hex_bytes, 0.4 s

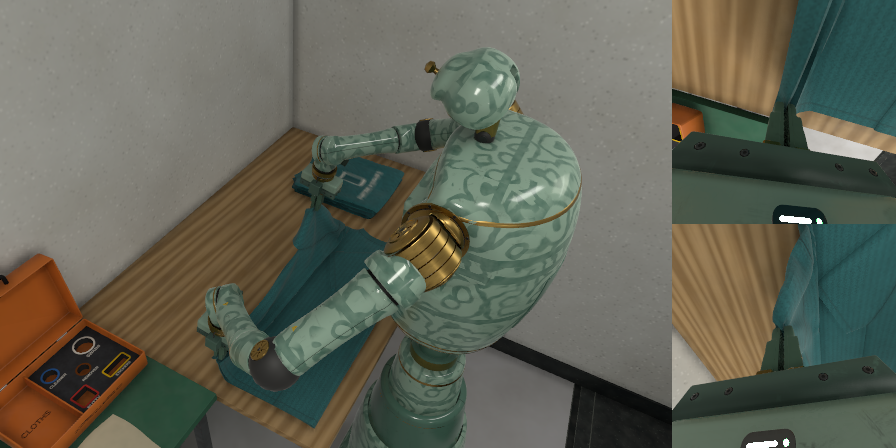R 0 1013 1225, -13 99 7, 88 15 -46, 3. L -218 1124 779, -14 99 7, 88 16 -45, 3. Base. Camera 1203, 4 66 75, 100 -6 0

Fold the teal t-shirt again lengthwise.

8057C981D7E3805816F997FD7EF8177DC806801FF6800800800
